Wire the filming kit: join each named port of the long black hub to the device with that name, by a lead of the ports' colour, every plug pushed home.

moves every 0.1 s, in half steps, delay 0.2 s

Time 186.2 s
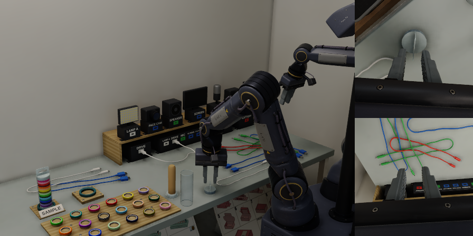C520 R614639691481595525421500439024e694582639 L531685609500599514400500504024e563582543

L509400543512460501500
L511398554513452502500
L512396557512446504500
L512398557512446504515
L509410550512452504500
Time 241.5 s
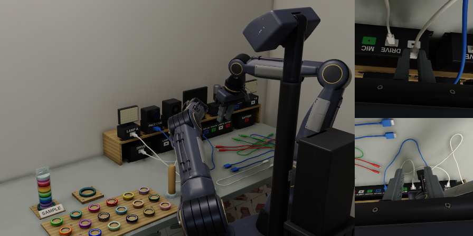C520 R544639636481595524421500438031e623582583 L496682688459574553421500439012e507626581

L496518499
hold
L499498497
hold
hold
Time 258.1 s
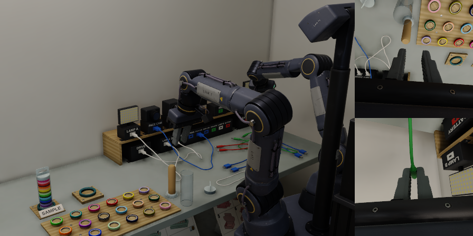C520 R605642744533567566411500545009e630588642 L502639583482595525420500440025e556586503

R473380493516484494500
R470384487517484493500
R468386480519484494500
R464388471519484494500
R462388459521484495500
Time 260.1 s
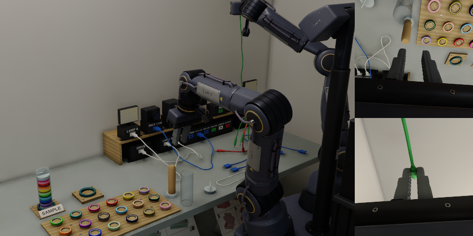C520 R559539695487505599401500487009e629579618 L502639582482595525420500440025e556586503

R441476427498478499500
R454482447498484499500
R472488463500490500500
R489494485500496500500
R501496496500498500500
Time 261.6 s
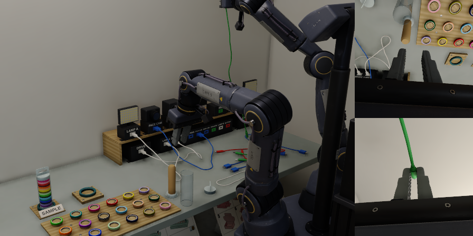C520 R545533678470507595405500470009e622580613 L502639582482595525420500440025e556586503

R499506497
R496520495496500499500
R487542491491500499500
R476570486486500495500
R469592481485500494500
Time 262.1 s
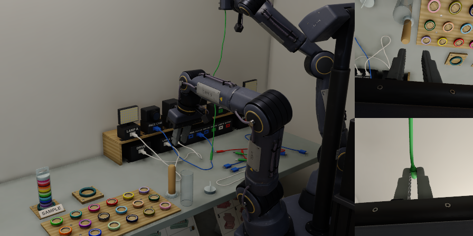C520 R543538677470510595405500470009e622580613 L502639582482595525420500440025e556586503

R463606479480500494500
R462614478477500494500
R460616477477500494500
R460616477478500492500
R460616477478500492500
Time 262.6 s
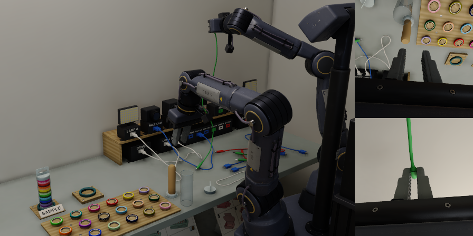C520 R533565672471527592405500470009e622580613 L502639582482595525420500440025e556586503

R462614478478500492500
R462614478477500494500e470512511
R464612482479498495500
R466620489478496492500
R474618502478492492500
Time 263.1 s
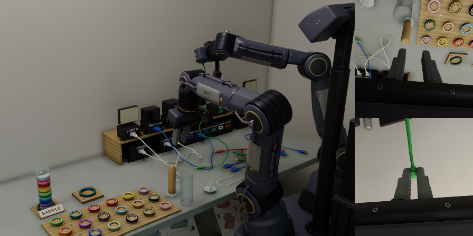C520 R522596667473546585405500470009e615582615 L502639582482595525420500440025e556586503

R485620519478486492500
R496614534478482492500
R504612547478478492500
R506610551480476491500
R508610552480476491500
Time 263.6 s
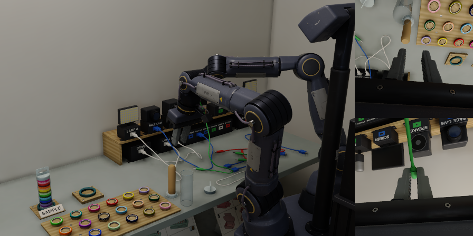C520 R518627673467563571409500458009e615584623 L502639582482595525420501440025e556586503

R507610553482476490500
R506610558482478490500
R499602565484482489500
R490592574485490490500
R485594570487494491500
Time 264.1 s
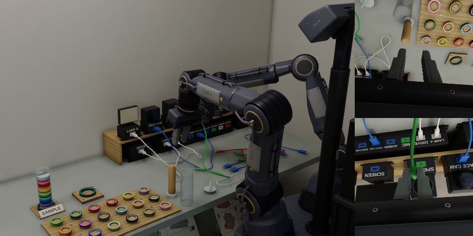C520 R518656688462576552420500441009e614590637 L502639582482595525420500440025e556586503

R486596556490498493500
R488594538
R491590523e466542528
R495572511
R498554506
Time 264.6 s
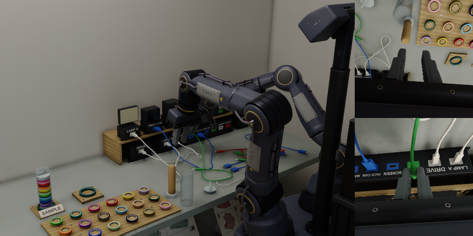C520 R514681701465582545421500439009e603603649 L502639582482595525420500440025e556586502

R498530503500500500500
R499512502
hold
hold
hold
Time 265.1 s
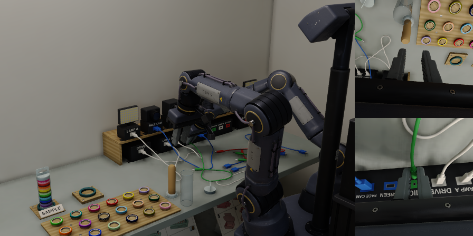C520 R514689703465582545421500439009e600607650 L502639582482595525420500440025e556586502

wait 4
R500496500
R499494504502500501500
R498492506
R497494508502500501500
R497496508502500501500
R497496508
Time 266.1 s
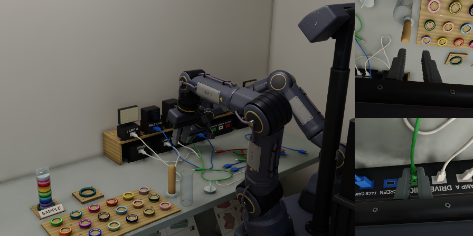C520 R513688704465581546421500439009e600607651 L502639582482595525420500440025e556586503

R497496508
R494498508
R494500508
R494498508
R494498508
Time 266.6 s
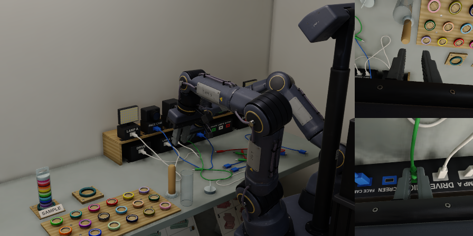C520 R511688706465581546421500439009e599609652 L502639582482595525420500440025e556586502

R492498512
R492498512
R492498512
R490498515
R489498516
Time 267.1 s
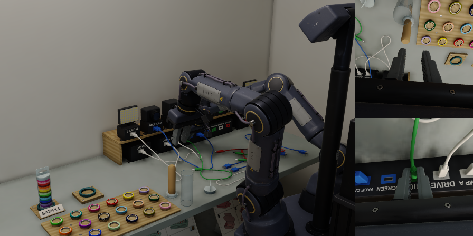C520 R511688707465582546421500439009e598611653 L502639582482595525420500440025e556586503

R487498518
hold
hold
hold
hold
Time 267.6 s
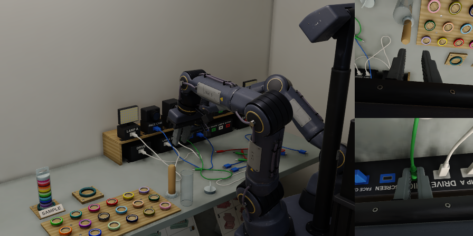C520 R510688708466582545421500439009e597612653 L502639582482595525420500440025e556586503

R494496508
R498496503
R500496500
R502496497
R502496497
hold
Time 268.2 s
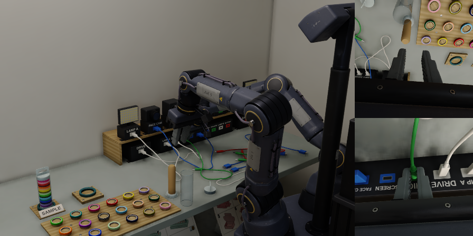C520 R510688708465581546421500439009e598611653 L502639583482595525420500440025e556586503

hold
R502496497500498500513
hold
hold
hold
hold
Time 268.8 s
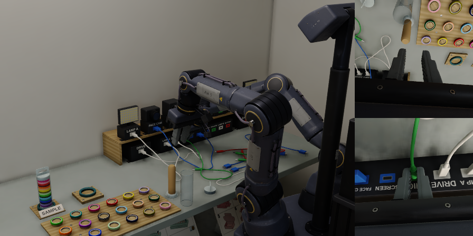C520 R510688708464581546421500438009e598610653 L502639583482595525420500440025e556586502

hold
R506494495
R511486488
R521472476498498499500
R537460465495494497500
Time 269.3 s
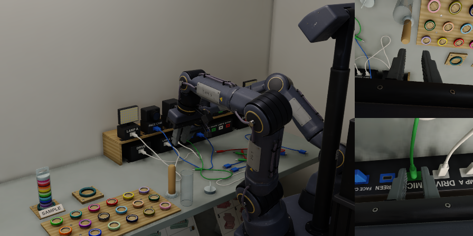C520 R511687707464581546421500438022e599609652 L502639583482595525420500440025e556586502

R548460463486486488500
R556472468477474477500
R556490478470460470500
R557504488470452467500
R558514494477446470500
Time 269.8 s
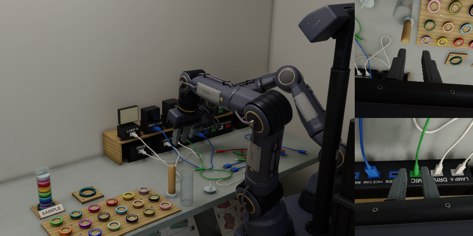C520 R521679699469590532431501428022e610604655 L502639582482595525420501440025e556586503

R562518494487440476500
R569516495495436489500
R571514493499436504500
R571514493502438518500e603498527
R563512493503444531500
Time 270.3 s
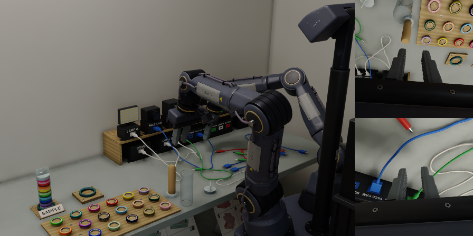C520 R537683697478597506476500403022e622607664 L502639583482595525420501440025e556586502

R555508494500452539500
R548506494496458541500
R537504496494468533500
R526502498496478524500
R514500497497488515500
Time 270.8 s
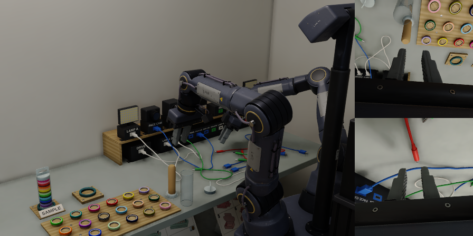C520 R551686696451586490520500402022e649612670 L502639583482595525420500440025e556586503

hold
hold
hold
hold
hold
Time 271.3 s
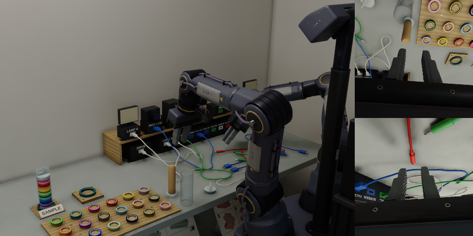C520 R554686696444582485527501404022e653615671 L502639583482595525420500440025e556586503

R500500500
hold
R501500498
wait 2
R492508497
R485518494498500499500
R478532492
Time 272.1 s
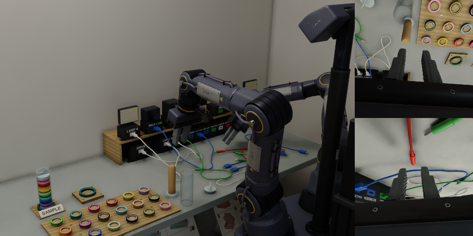C520 R553687696444582485527501404022e653615672 L502639583482595525420500440025e556586503

R477540491500502500500
R483538493
R491528496
R497514498
R501504498
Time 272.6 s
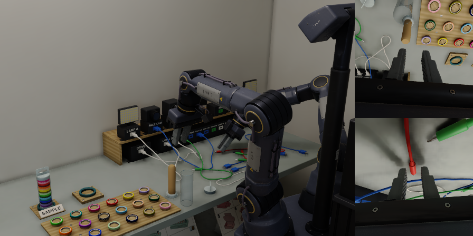C520 R548696694444582485526500404022e648619675 L502639583482595525420500440025e556586503

hold
R501498498500500500478
hold
hold
hold
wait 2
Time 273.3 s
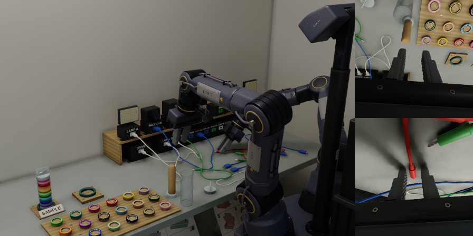C520 R548697694444582485526500404011e648620675 L502639583482595525420500440025e556586503

hold
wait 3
R502484501
R502464501500502500500
R505434503500506500500
R508410506500510500500
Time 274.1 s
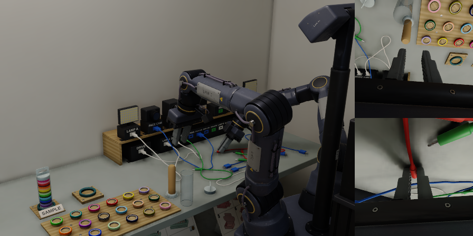C520 R548695695444582485526500403009e648618674 L502639583482595525420500440025e556586503

R511392512500516500500
R514380519500522500500
R517378524500526500500
R521376526500526500500e512456457
R522378528500526500500e509464462
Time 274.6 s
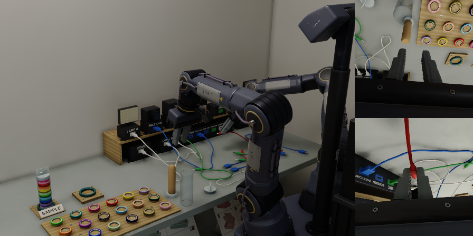C520 R551669698443582493512500401009e652604663 L502639583482595525420500440025e556586503

R523378530500526500500
R526382533500526500500
R528384534500526500500
R528378534500526500500
R529388535501528498500
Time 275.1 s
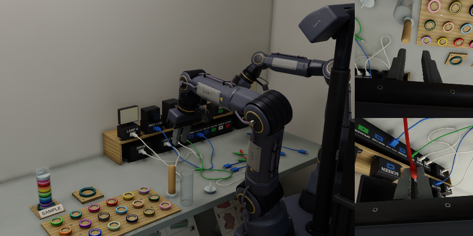C520 R557638706443582506489500401009e652596654 L502639583482595525420500440025e556586503

R535420548501536498500
R539470556500542500500
R535534556502538501500
R529586547502532501500
R523612538500526500500
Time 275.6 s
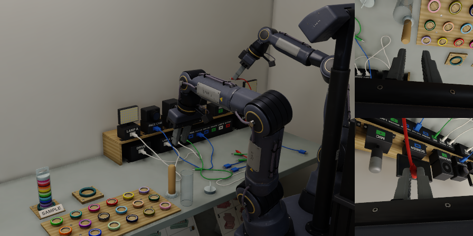C520 R565619719448582523459500409009e650594652 L502639583482595525420500440025e556586503

R521618536500526500500
R521620536500526500500e509512516
R524620536500526500500e504514519
R520614534500526500500e494516523
R519616533501526498500
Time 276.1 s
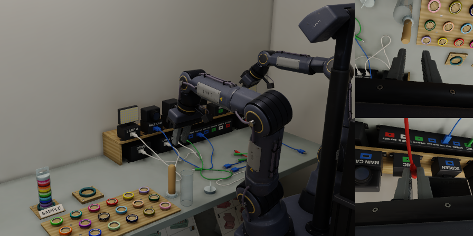C520 R571649729455582535438500422009e653596654 L502639583482595525420500440025e556586503

R512612532503524499500
R505608535502520501500
R493594541500516500500
R481576545500510500500
R478550538
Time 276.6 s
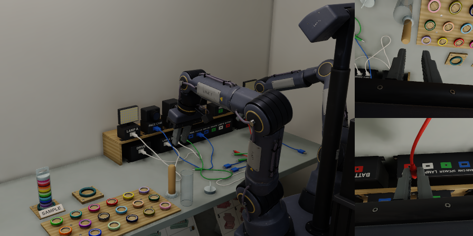C520 R574679739463582544423500436009e646603663 L502639583482595525420500440025e556586503

R482528526
R491510513
hold
hold
hold
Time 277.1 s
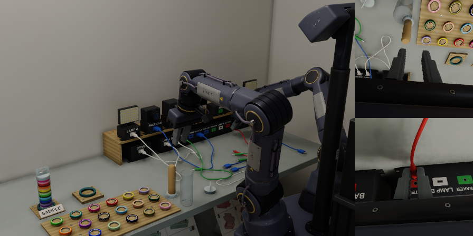C520 R569689746465582545421500439009e640609668 L502639583482595525420500440025e556586502

hold
hold
hold
R501496498
hold
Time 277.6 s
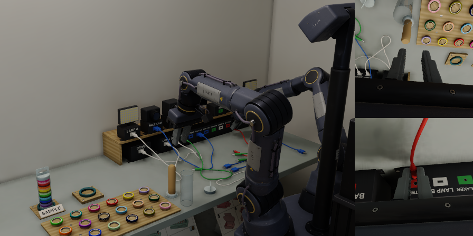C520 R570689746465582545421500439009e640609668 L502639583482595525420500440025e556586503

hold
hold
R498498499
R496496502
R494496505502502501500
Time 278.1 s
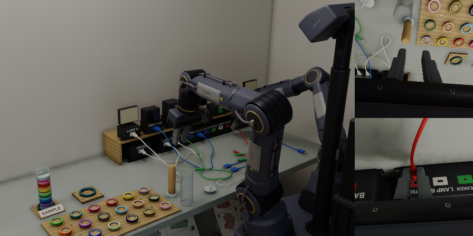C520 R570689746465582545421500439009e640609668 L502639583482595525420500440025e556586503

R494494505
R494494505
R494496505
R494498508
R494498508
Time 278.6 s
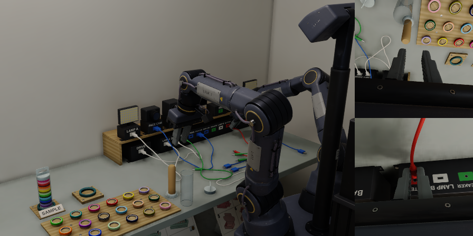C520 R568688748465581546420500439009e639610669 L502639583482595525420500440025e556586503

R495498507
R494496505
R493496507
R492498509
R490498510
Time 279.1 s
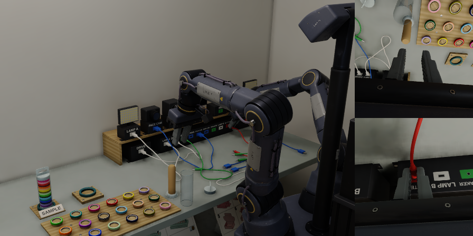C520 R567688750465582546420500439009e637612670 L502639583482595525420500440025e556586503

R489498512
R489498512
R489498512
R488498514
hold
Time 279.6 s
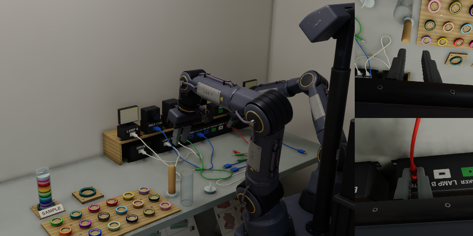C520 R566688751466582545420500439009e636614671 L502639582482595525420500440025e556586503

R490498515505500503500
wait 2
R492498512
R495498507
R499498502
R501498498
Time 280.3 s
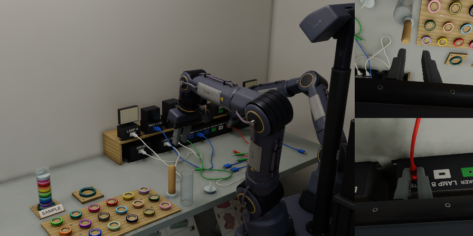C520 R566688751466583545421500439009e636613671 L502639582482595525420500440025e556586503

R499498497
hold
hold
R499498497502500501513
hold
hold
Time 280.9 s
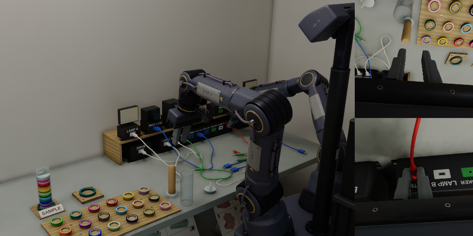C520 R566688751465581546420501439009e636612670 L502639583482595525420500440025e556586503

hold
hold
R503498499
R505494496
R511484488
R517472475
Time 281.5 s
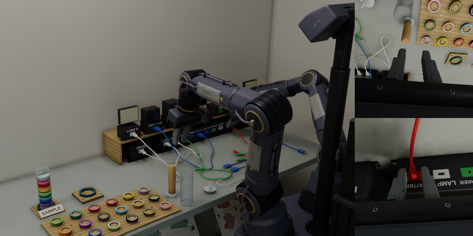C520 R566688751465581547420501439022e637612670 L502639583482595525420500440025e556586502

R526460462
R528460446
R524468427500498500500e536452455
R515484408
R507502395498496499500
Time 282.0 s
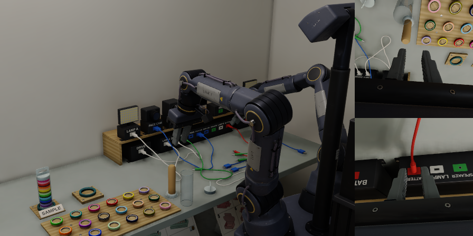C520 R571680742465581547420501439022e644601661 L502639583482595525420500440025e556586503

R497514388
R495518387498496499500
R496518386
R498518387499496502500
R498516394499496502500
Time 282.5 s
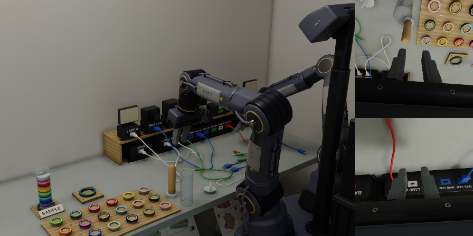C520 R572682714464581545422501437022e645590647 L502639583482595525420500440025e556586503

R499514407
R498512426498498499500
R498508447
R500504468
R502502487500500500500
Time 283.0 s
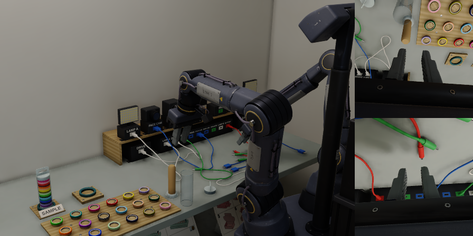C520 R571686690462582544424500435022e643585637 L502639582482595525420500440025e556586503

hold
hold
hold
hold
R493504507502498501497
R485510519505494503500
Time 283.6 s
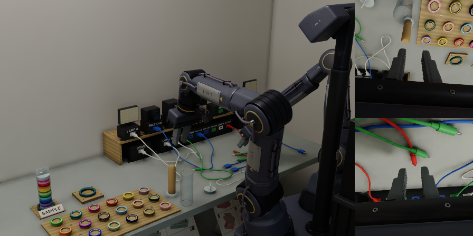C520 R571687688462582544424500435022e643584637 L502639583482595525420500440025e556586503

R475518529507492507500e468512522
R472524529507492507500
R480528522504494505500
R490528510503496502500
R499526504
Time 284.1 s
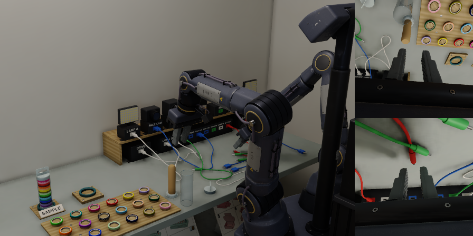C520 R565691694457578545428500431019e635587642 L502639583482595525420500440025e556586503

R500520500502500501505
hold
R501502498
hold
hold
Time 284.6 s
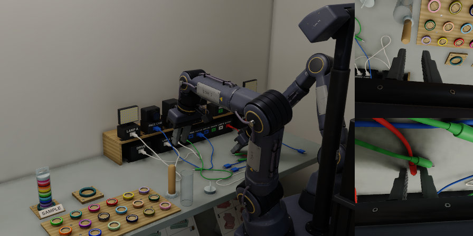C520 R565696695456577545428500430019e635590647 L502639583482595525420500440025e556586503

R501498498
hold
R503498495
R506498492
R510498490
R512500489
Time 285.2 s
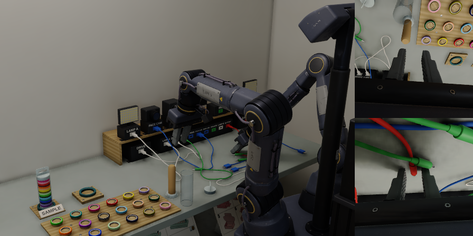C520 R565697694456577545428500430024e636590647 L502639583482595525420500440025e556586503

R512500489
R510500490
hold
hold
hold
